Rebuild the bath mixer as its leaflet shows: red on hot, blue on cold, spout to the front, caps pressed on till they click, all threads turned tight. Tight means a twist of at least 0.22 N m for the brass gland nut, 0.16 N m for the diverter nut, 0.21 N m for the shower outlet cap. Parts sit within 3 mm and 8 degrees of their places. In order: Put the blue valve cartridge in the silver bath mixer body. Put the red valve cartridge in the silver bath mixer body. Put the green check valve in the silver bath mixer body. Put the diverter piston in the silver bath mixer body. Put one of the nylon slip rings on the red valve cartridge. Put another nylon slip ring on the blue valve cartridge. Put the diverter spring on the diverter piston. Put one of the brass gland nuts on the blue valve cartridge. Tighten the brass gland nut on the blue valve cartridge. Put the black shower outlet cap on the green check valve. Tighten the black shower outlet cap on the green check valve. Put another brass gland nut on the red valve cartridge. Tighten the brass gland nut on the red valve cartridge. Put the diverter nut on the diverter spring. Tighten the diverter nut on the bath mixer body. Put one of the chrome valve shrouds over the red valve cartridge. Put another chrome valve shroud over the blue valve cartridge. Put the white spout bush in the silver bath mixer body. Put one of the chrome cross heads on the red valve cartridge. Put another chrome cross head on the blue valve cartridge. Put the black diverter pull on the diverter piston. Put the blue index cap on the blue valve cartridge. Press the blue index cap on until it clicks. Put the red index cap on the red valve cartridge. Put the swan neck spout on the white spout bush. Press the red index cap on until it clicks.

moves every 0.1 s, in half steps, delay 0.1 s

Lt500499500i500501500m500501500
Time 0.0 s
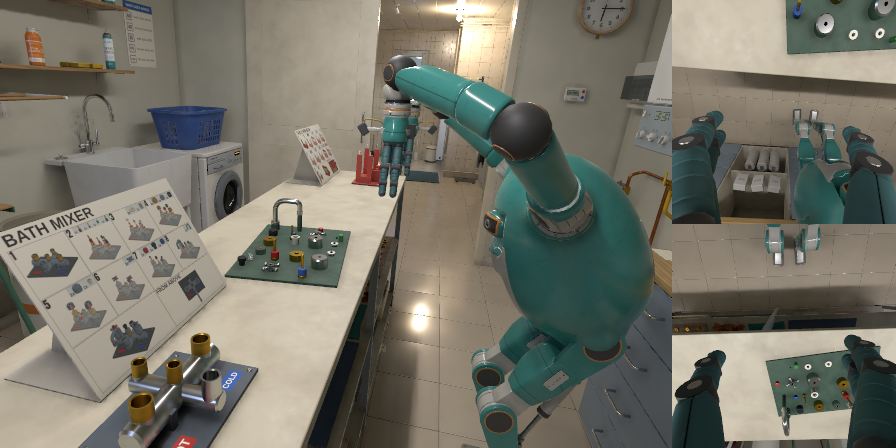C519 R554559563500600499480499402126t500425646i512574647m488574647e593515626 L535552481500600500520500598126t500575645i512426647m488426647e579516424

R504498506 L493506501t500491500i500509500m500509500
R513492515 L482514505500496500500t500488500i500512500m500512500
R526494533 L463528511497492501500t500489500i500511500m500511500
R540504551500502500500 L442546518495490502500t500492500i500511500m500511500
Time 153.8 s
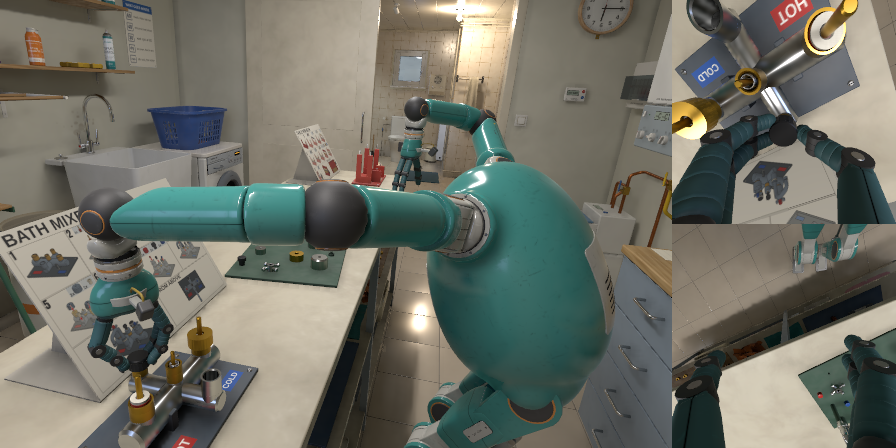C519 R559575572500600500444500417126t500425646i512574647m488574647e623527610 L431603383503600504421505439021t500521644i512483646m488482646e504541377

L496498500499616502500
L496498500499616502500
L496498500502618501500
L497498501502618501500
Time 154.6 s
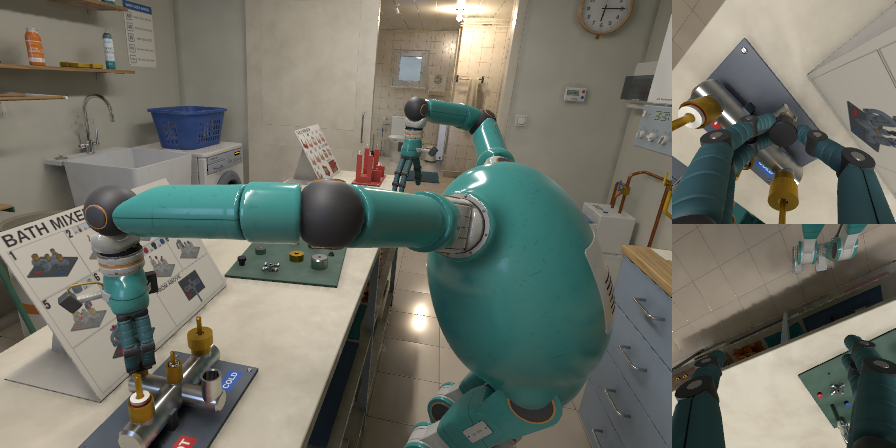C519 R559575572500600500444500417126t500425646i512574647m488574647e623527610 L430604383504600497452504588021t500521644i512483646m488482646e503541378

L498498504502616501500
L499498502501618503500
L499498502501618503500
L499498502500618500500e510504489
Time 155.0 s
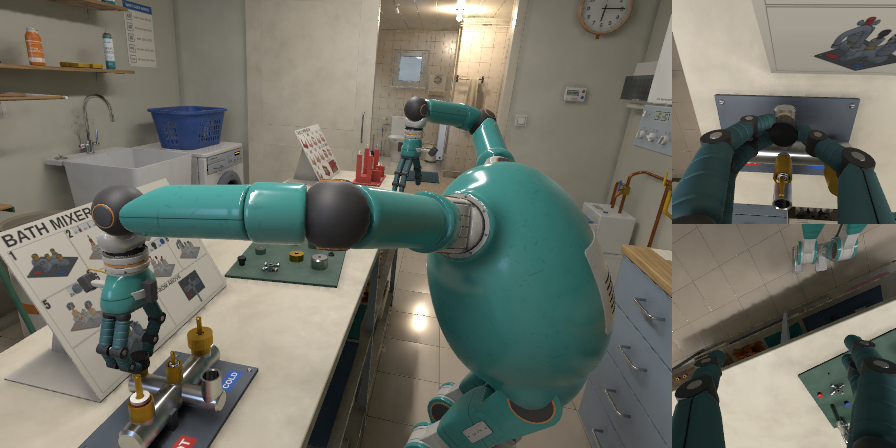C519 R559575572500600500444500417126t500425646i512574647m488574647e623527610 L431604383500600496536504593021t500521644i512484646m488483646e505540376

L499498502500616500500
L501498503502616501500
L502498501502610501500
L500498500500596500500
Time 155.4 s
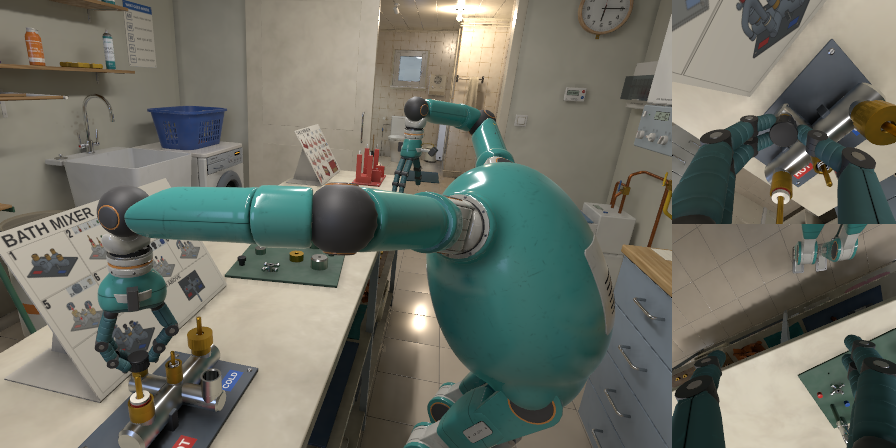C519 R559575572500600500444500417126t500425646i512574647m488574647e623528610 L431604383496600498594504534021t500521644i512484646m488483646e507541374

L499498502500560500500t500484494i500514495m500514495
Lt500488496i500510496m500511496
Lt500485495i500512496m500513496
Lt500483493i500514495m500515494
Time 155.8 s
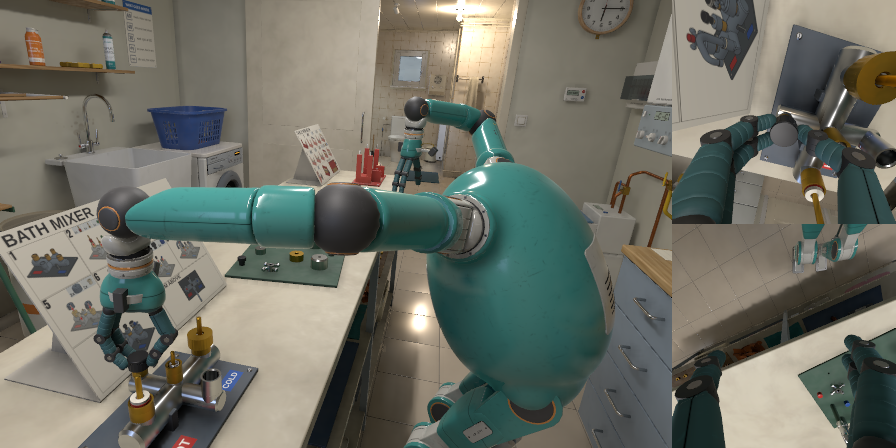C519 R559575572500600500444500417126t500425646i512574647m488574647e623528610 L431604383496600499600504499021t500522645i512484646m488483646e508541374

Lt500486495i500511496m500512496
Lt500495499i500504499m500504499
L502500501500494500500t500501500i500499500m500499500
L499500502500466500500t500502500i500498500m500498500
L499500502500434500500t500503500i500497500m500497500
L499500502500408500500i500497500
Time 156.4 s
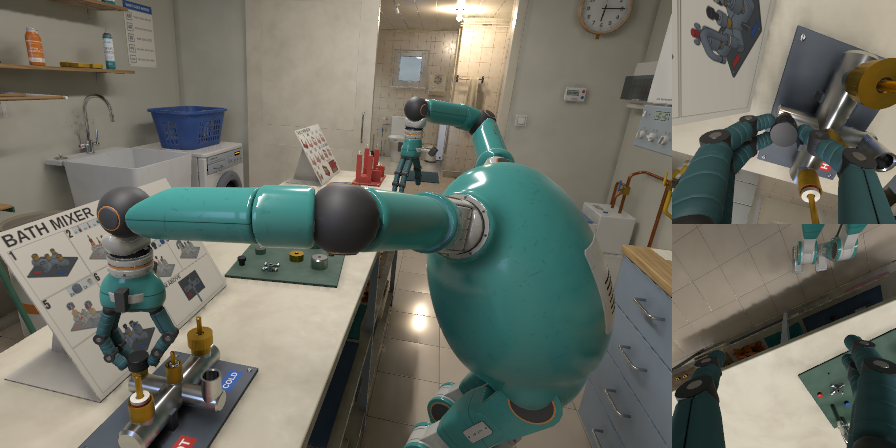C519 R559575572500600500444500417126t500425646i512574647m488574647e623528610 L431604383496600499599504510025t500524645i512482646m488481647e507541374

L498500499498392499500
L498500499498386499500t500499499m500499499
L498500499500384500500t500499500i500497500m500497500
L498500499500384500500i500497500
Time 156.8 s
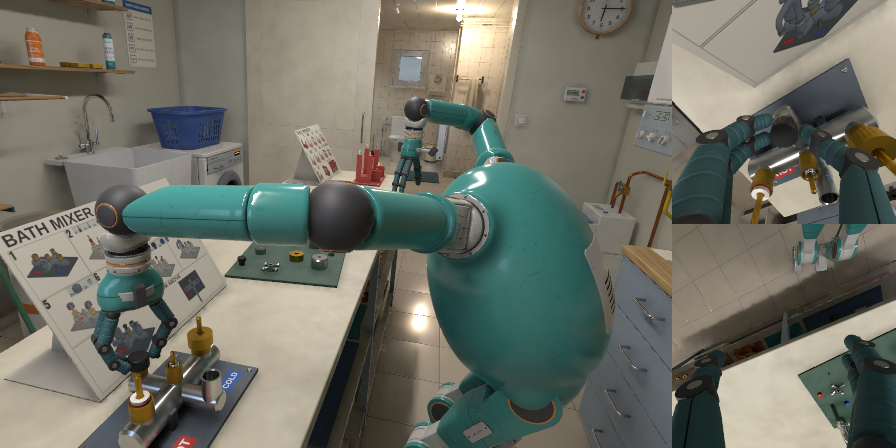C519 R559575572500600500444500417126t500425646i512574647m488574647e623528610 L430604384498600496566504575029t500525645i512480646m488479646e505541376

L498500499500384500500i500497500
L498500499500384500500t500501500i500498500
L499500497498384499500m500499500
L499500497498384499500i500499500
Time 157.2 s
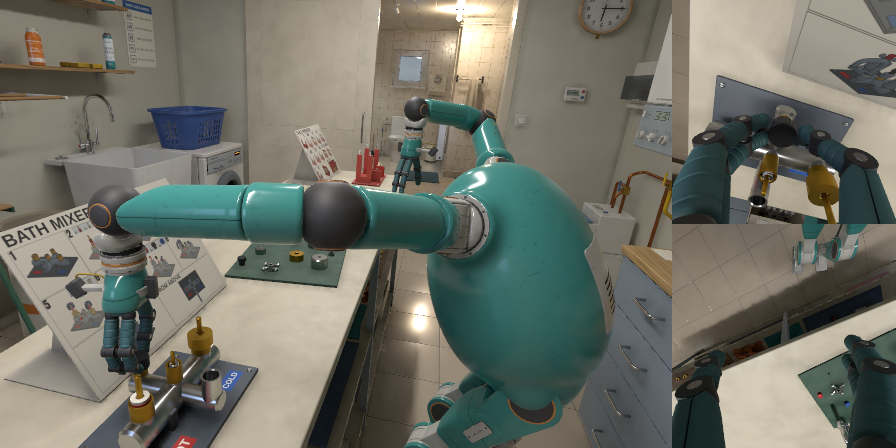C519 R559575572500600500444500417126t500425646i512574647m488574647e623528610 L430604383502600497486503599031t500525645i512476646m488476647e503541377

L499500497498384499500
L501500498500384500500
L501500498499384502500
L501500498498384499500
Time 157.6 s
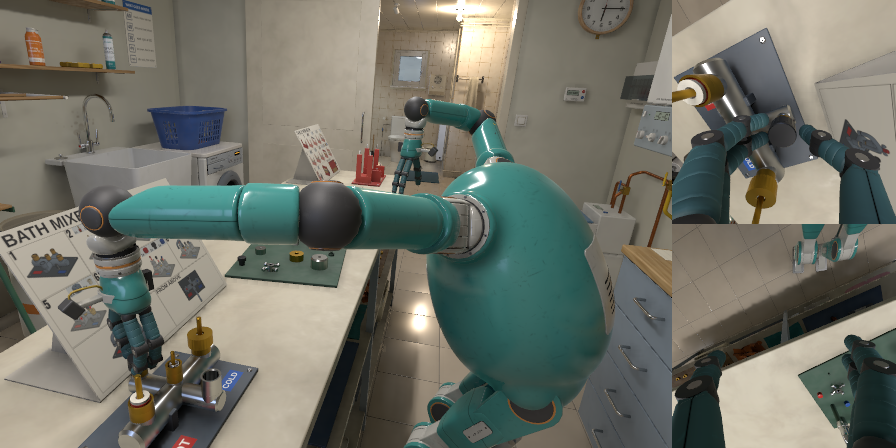C519 R559575572500600500444500417126t500425646i512574647m488574647e623528610 L430604383505600499416504553033t500525645i512476646m488476647e502541378

L501500498498382499500
L503500499500382500500
L503500499500384500500
L503500499500384500500
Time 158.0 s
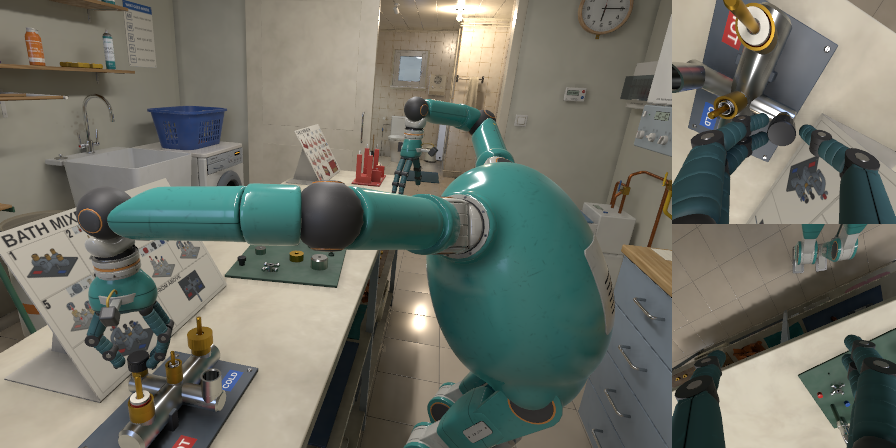C519 R559575572500600500444500417126t500425646i512574647m488574647e623528610 L430604383504600503405505470033t500526645i512476646m488476647e503541377

L502500501500384500500
L502500501500384500500
L502500501498384499500
L502500501498384499500e510502489
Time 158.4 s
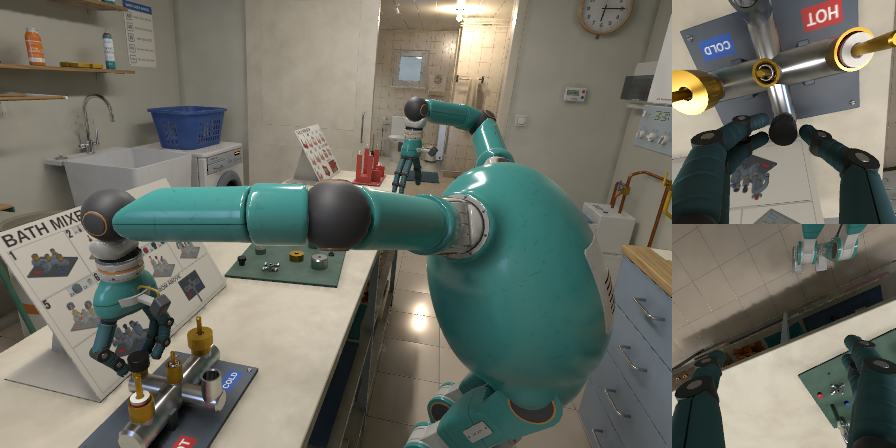C519 R559575572500600500444500417126t500425646i512574647m488574647e623528610 L431604383501600505461505408033t500526645i512476646m488476647e505540376

L502500501500384500500
L500500504502374501500
L502500501500378500500
L502500501498390499500
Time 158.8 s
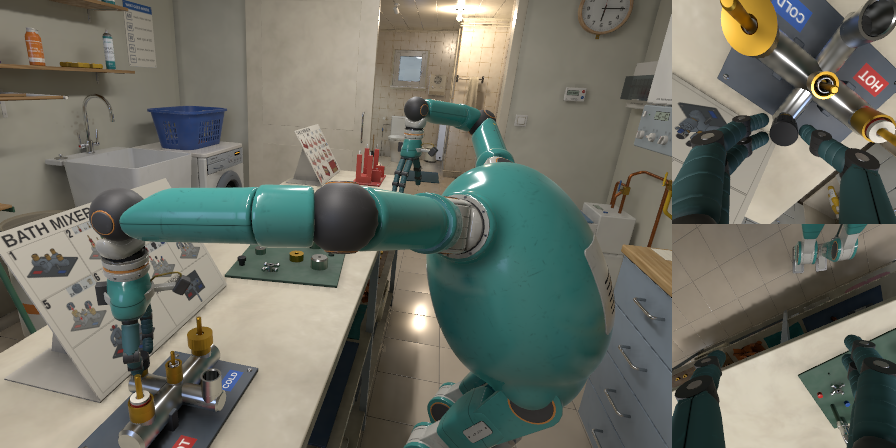C519 R559575572500600500444500417126t500425646i512574647m488574647e623528610 L431604383497600504544505411033t500526645i512476646m488476647e507540374

L500500500500404500500
L499500502500442500500
L500500500500478500500
L499500502
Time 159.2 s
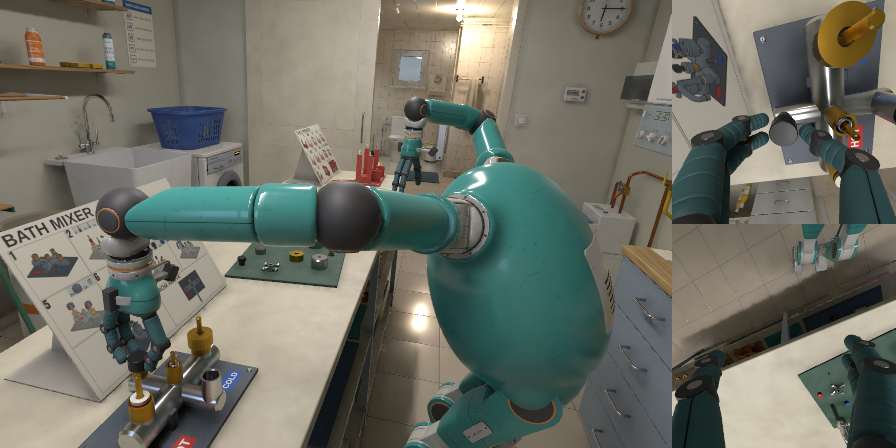C519 R559575572500600500444500417126t500425646i512574647m488574647e623528610 L431604383496600501590504457033t500526645i512476646m488476647e508540374

hold
Lt500497500i500504500m500504500
L500500500500502500500t500496500m500505500
Li500504500m500505500
L500500500500502500500t500501500i500504500m500505500
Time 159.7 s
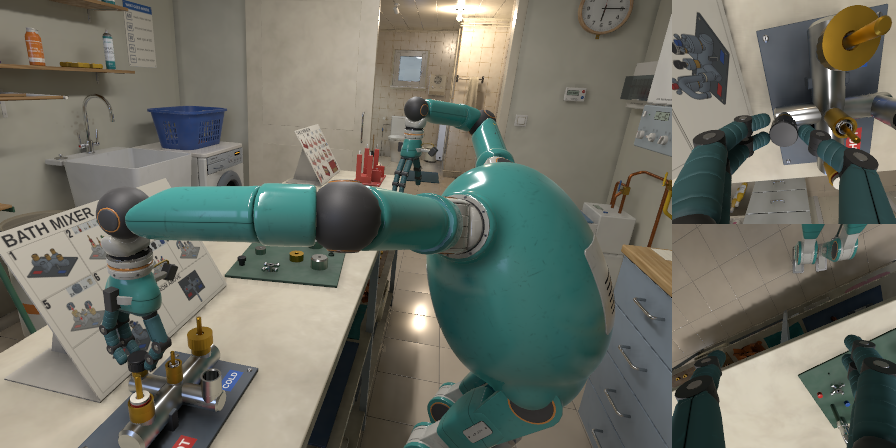C519 R559575572500600500444500417126t500425646i512574647m488574647e623528610 L431604383496600501591504458028t500524645i512478646m488478647e508540374

Li500504500m500505500
L500500500500502500500i500504500m500500499
L500500500500508500500i500505500m500499499
L501500498500532500500i500505500
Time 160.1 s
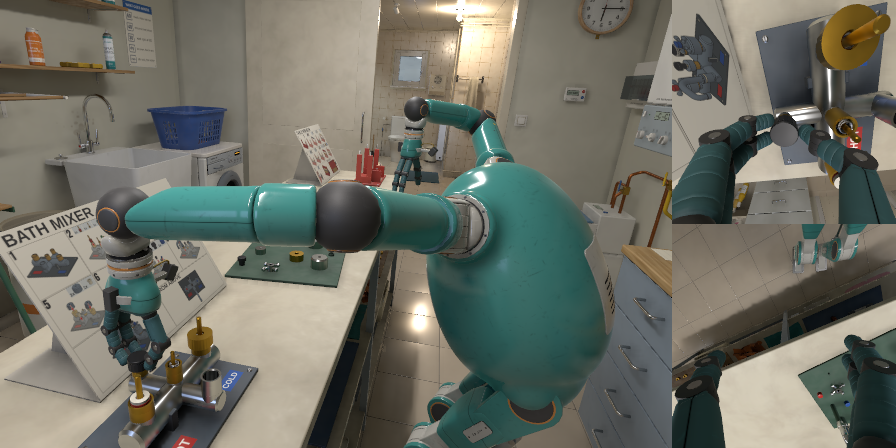C519 R559575572500600500444500417126t500425646i512574647m488574647e623528610 L431604383496600501590504457026t500525645i512482647m488481647e508540374

L501500498500562500500t500493498i500505498m500507498
L501500498501590498500t500488496i500509496m500511497
L501500498501608498500t500491497i500507496m500509498
L500500496500614500500t500490497i500509497m500509498
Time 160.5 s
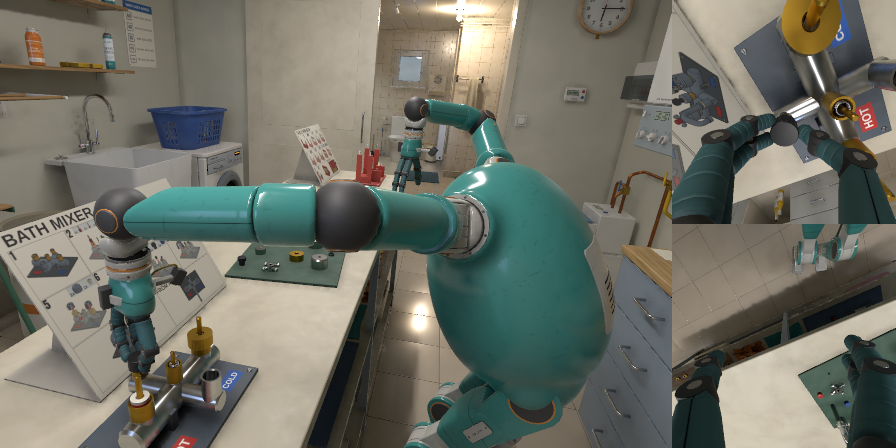C519 R559575572500600500444500417126t500425646i512574647m488574647e623528610 L431604383497600503564504424023t500523645i512483647m488482646e507540374

L500500496500616500500t500488496i500511496m500510497
L499500497500616500500t500486495i500513495m500512496
L497500496502616501500t500484494i500515494m500514495
L497500496502616501500t500482493i500516494m500516494
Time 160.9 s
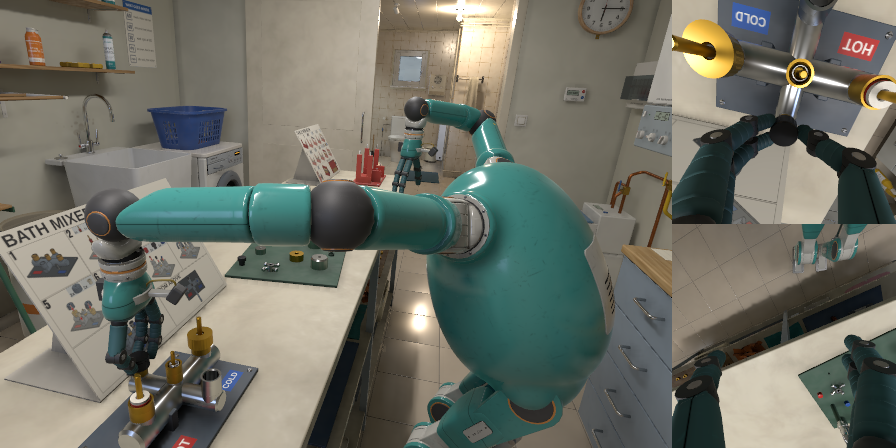C519 R559575572500600500444500417126t500425646i512574647m488574647e623528610 L431604383500600505485505401022t500522644i512483646m488483646e506540376

L497500496499616502500t500482493i500517493m500517494
L496500498499618502500
L496500498500618500500
L496500500500616500500
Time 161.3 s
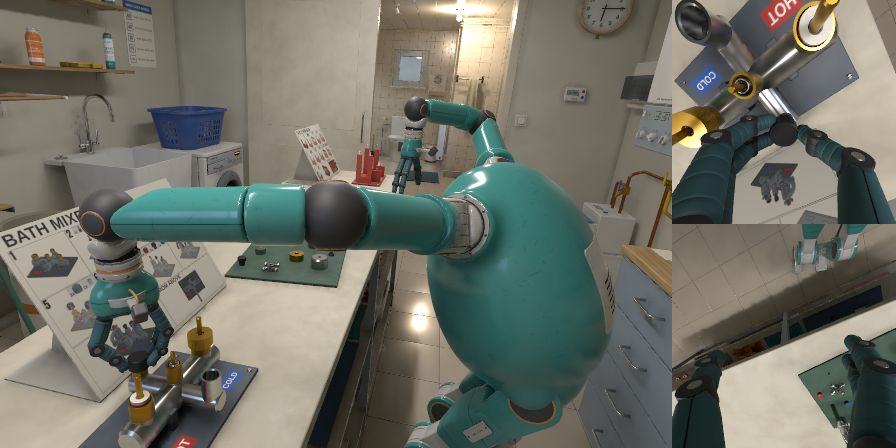C519 R559575572500600500444500417126t500425646i512574647m488574647e623528610 L431604383503600504415505448021t500521644i512483646m488483646e504541377

L496500500499616502500
L496500500499616502500
L496500500500616500500
L497500501502618501500
